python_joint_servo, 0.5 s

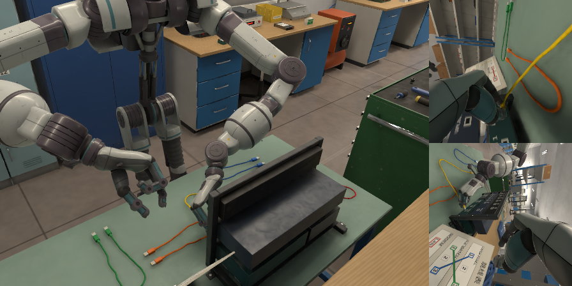R joints 57 80 -56 107 118 -31 -103, 671 -401 1125, 76 3 -65, 0 100 5, 13, tips 22 35 153, 23 81 155, 9 54 93. L joints 72 23 -109 99 -14 -38 30, 628 -154 837, 78 -3 -62, -1 100 -5, 0, tips 22 -44 154, 24 -74 156, 9 -56 79. Torso joints 564. Base. Camera 1205 -675 1710, -63 54 -57, 63 78 4
right.servo_j([0.987, 1.403, -0.975, 1.870, 2.062, -0.549, -1.801])
right.gripper.move(0.013)
right.move_thumb(0.022, 0.035, 0.153)
right.move_index(0.023, 0.081, 0.155)
right.move_middle(0.009, 0.054, 0.093)
left.servo_j([1.263, 0.402, -1.902, 1.735, -0.239, -0.664, 0.521])
left.gripper.move(0.000)
left.move_thumb(0.022, -0.044, 0.154)
left.move_index(0.024, -0.074, 0.156)
left.move_middle(0.009, -0.056, 0.079)
torso.move(0.564)
base.move(0.000, 0.000, 0.000)

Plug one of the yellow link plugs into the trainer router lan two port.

right.gripper.move(0.012)
right.move_thumb(0.022, 0.034, 0.153)
left.servo_j([1.252, 0.413, -1.881, 1.727, -0.263, -0.638, 0.538])
left.move_thumb(0.024, -0.053, 0.151)
left.move_index(0.025, -0.066, 0.153)
